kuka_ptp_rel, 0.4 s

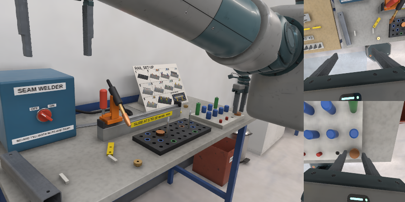R joints 84 90 -106 118 -101 71 -140, 390 -535 50, 0 0 -100, -18 -98 0, 56. L joints 160 77 -135 111 112 -108 32, 419 509 399, 0 0 -100, 0 -100 0, 128. Torso joints 775. Base. Camera -98 726 444, 67 -69 -28, -71 -71 6

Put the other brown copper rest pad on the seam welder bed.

R: PTP_REL {A1 -0.78, A2 -0.33, A3 -0.26, A4 -0.38, A5 -0.47, A6 -0.96, A7 0.15}
L: PTP_REL {A1 0.04, A2 0.05, A3 0.01, A4 0.03, A5 -0.01, A6 -0.05, A7 0.01}
